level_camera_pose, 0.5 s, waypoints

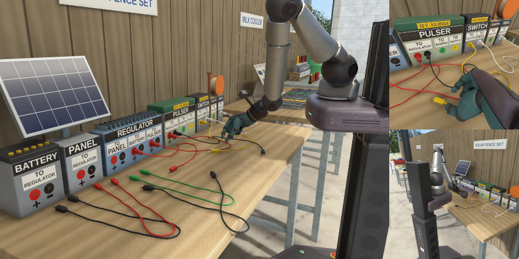R 122 363 1160, -55 82 -17, -30 0 95, 14, tips 15 27 124, 16 68 125, 7 43 74, -10 40 66, -21 39 60. Base. Camera 425, 0 27 96, 100 0 0
R531591540445582483470500595014t500500500i500500500m500500500r500500500l500500500 B500500500

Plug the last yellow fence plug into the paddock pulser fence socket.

R521601536445582482469500595014l500500499
